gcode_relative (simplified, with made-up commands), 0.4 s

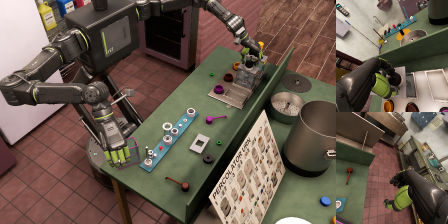R 541 -396 265, 1 0 -100, 93 -37 1, 50, tips 15 14 124, 21 79 125, 4 80 125, -12 80 122, -27 82 109. L 560 451 162, 1 0 -100, -86 -51 -1, 45, tips 15 -17 124, 24 -77 125, 6 -77 125, -10 -40 66, -22 -39 60. Base. Camera 1033 -721 1066, -45 52 -73, 76 65 -1

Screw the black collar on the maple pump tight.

T1 G91 G1 X0.0 Y0.0 Z0.0 A0.0 B0.0 C0.0 S50.6
T2 G91 G1 X0.2 Y0.8 Z0.6 A-0.2 B-0.4 C41.5 S45.1
